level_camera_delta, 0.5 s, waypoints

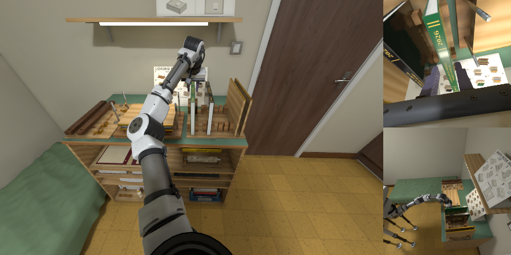R 6 286 678, 0 91 41, -100 -1 1, 32. Base. Head 0 39. Camera 552, 0 63 78, 100 0 0

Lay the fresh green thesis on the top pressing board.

R499569528501500499500 B500500500
